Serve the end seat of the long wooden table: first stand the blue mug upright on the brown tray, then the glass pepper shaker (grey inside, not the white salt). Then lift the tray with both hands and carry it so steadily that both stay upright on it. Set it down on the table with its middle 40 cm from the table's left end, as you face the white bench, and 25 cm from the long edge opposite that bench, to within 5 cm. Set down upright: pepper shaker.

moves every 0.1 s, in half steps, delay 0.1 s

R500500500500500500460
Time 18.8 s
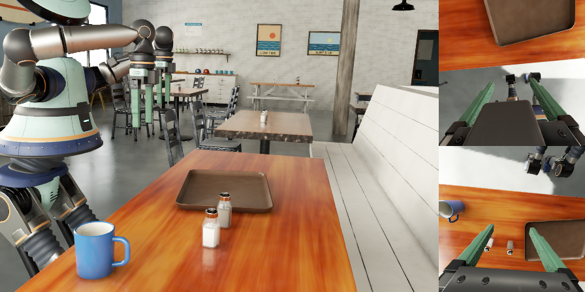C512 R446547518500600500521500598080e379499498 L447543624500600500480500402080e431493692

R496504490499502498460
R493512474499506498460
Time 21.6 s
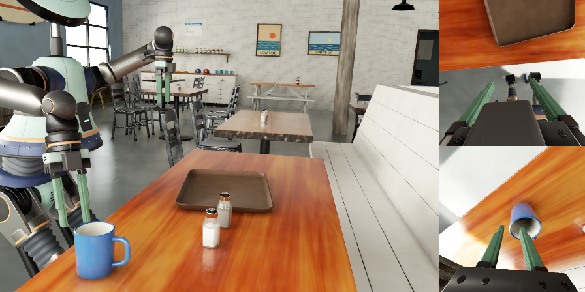C512 R426588439516596479579500562034e353521485 L447543624500600500480500402080e431493692

R505546490
R508536493
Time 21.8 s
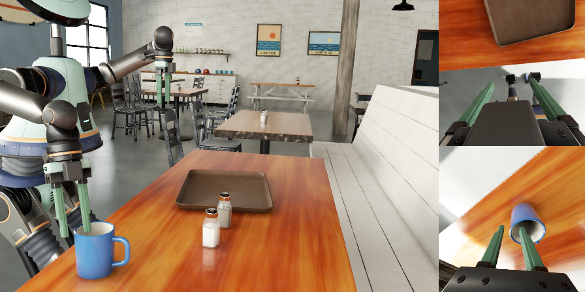C512 R426593438516597479579500562034e355521485 L447543624500600500480500402080e431493692

R506526495
R503514497
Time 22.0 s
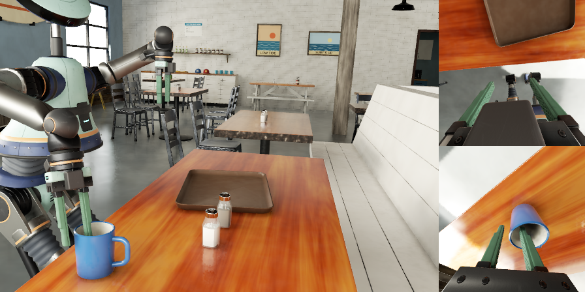C512 R427597437516596479579500562034e357522485 L448543623500600500480500402080e431493692

hold
hold
